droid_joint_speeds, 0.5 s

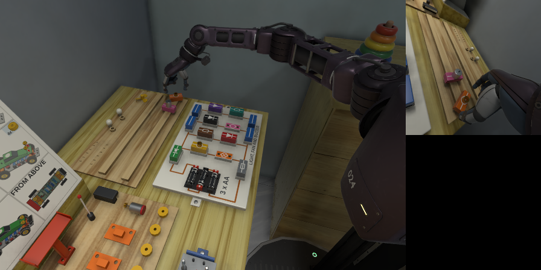R joints 72 70 -74 60 108 -56 -40, 536 -472 64, 0 0 -100, 93 37 0, 37, tips 12 5 104, 12 73 105, 5 36 62, -8 34 56, -18 33 50. Torso joints 567. Base. Camera 375 265 568, 6 -71 -70, -100 -10 2

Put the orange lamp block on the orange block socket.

[-0.08, -0.02, 0.01, -0.02, 0.03, 0.07, -0.05, 0.54, 0.000, 0.000, 0.000, 0.000, 0.000, 0.000, 0.000, 0.000, 0.000, 0.000, 0.000, 0.000, 0.000, 0.000, 0.000, 0.000, 0.000, 0.000, 0.000]
